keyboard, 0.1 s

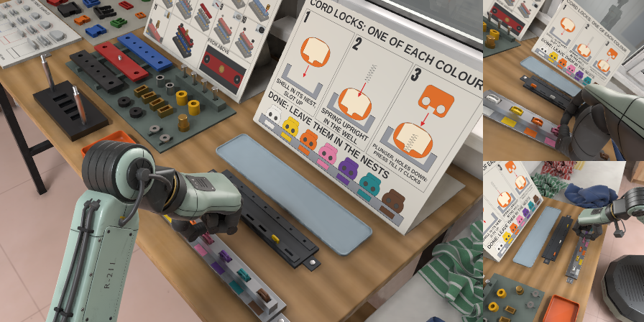R -61 660 512, 0 100 0, 84 0 54, 0, tips 22 47 128, 26 64 131, 8 53 77, -13 51 68. Base. Camera 713, -1 70 72, 100 1 0

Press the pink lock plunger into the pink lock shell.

> a1 f2
